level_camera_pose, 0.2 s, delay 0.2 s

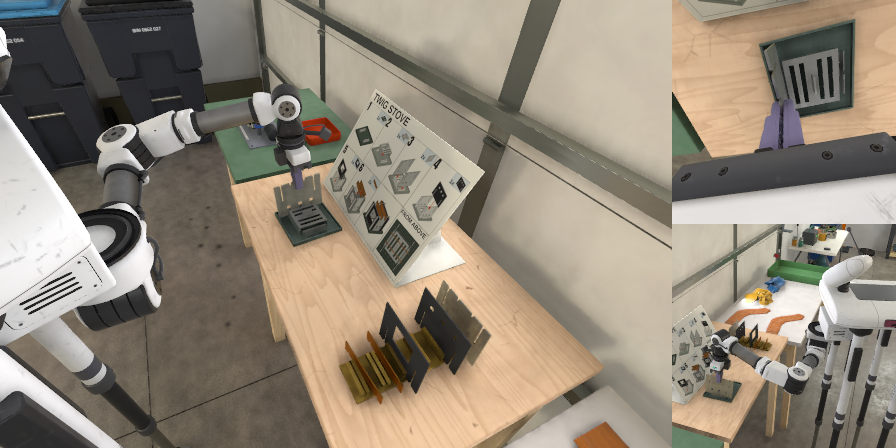R -93 548 775, 5 100 3, 46 0 -89, 2. Base. Camera 653, 1 67 75, 100 -2 0
R477637444505600503546500411002 B500500500

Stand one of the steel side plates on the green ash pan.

R477639445502600497546497411003
